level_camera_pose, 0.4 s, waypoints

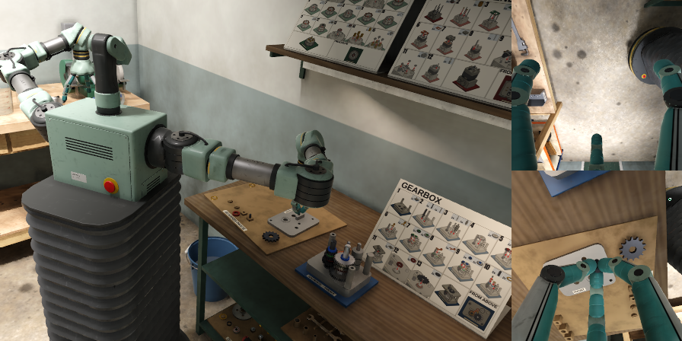R 210 707 1169, 0 100 0, -99 0 14, 3, tips 0 -9 146, 9 5 146, -8 4 146. L -655 522 1629, 0 100 0, 95 0 -32, 142, tips 0 82 147, 71 -41 147, -71 -41 147. Base. Camera 842, 4 44 90, 100 -9 0
R553677542500600500401500514003t500500500i500500500m500500500 L336630657500600500595500468142t500500500i500500500m500500500 B500500500

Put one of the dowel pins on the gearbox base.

R572670522500600500404500526000t500510495i487493492m514494492
